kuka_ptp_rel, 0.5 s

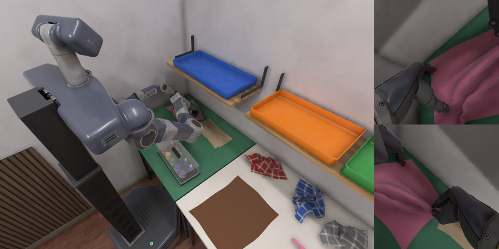R joints -1 54 -74 56 17 -67 72, 599 27 44, 0 0 -100, 99 -13 0, 0, tips 16 42 123, 21 55 125, 4 54 125, -12 50 122, -28 52 110. L joints 18 41 -29 48 29 -48 -17, 663 205 13, 2 -1 -100, -96 27 -2, 96, tips 15 9 123, 21 -106 124, 4 -106 125, -13 -107 121, -28 -104 102. Torso joints 601. Base. Camera -118 -653 915, 50 51 -69, 67 -74 -6

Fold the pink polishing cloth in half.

R: PTP_REL {A1 0.23, A2 0.29, A3 0.24, A4 0.85, A5 0.15, A6 -0.85, A7 -0.25}
L: PTP_REL {A1 0.14, A2 -0.04, A3 -0.01, A4 1.03, A5 -0.34, A6 -0.86, A7 0.47}
